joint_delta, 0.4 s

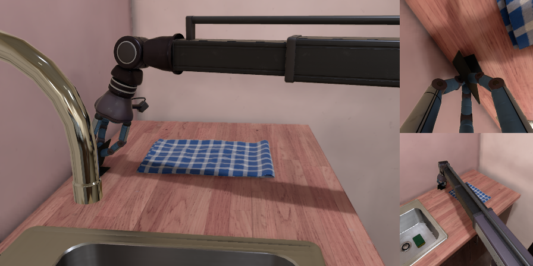R joints 63 208 208 6 -67 -135, 506 -836 60, 27 -30 -91, 35 91 -20, 0, tips 0 -5 146, 9 6 146, -6 4 146. Torso joints 715. Camera 896 -37 369, -63 -71 -30, -75 66 -1

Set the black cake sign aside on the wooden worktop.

R500500500500500500505t500498500i502501500m497502500
